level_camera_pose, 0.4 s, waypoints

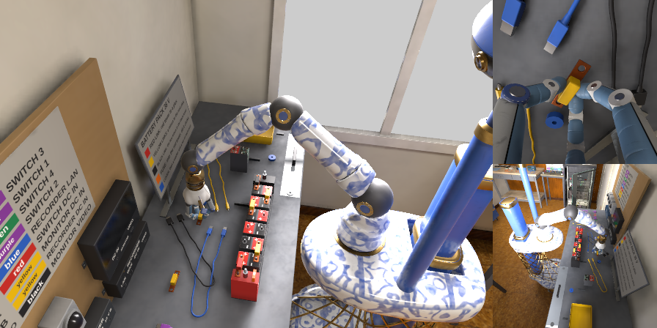R -148 1034 866, 0 100 0, -99 0 16, 8, tips 0 -19 146, 5 6 145, -7 6 145. Base. Camera 1075, 1 67 74, 100 -2 0
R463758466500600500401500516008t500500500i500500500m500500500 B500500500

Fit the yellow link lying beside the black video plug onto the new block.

R475741456501600500401501516000t500515493i489490492m508490494
